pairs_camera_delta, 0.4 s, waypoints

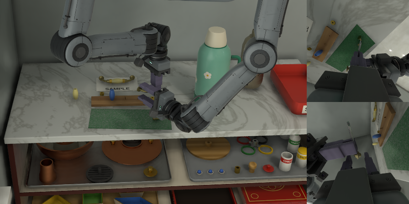R -35 -36 1805, -70 -45 55, -12 84 54, 40. L 10 -50 1824, -3 85 52, 55 45 -70, 3. Base. Camera 1043, 3 -85 -52

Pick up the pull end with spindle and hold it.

R: position x=+0 y=+0 z=+0 rotation rx=-0.2 ry=+0.3 rz=-0.5 grip=-38 | L: position x=+0 y=+0 z=+0 grip=-3 | base forward=+0 left=+0 turn_left=-0.1
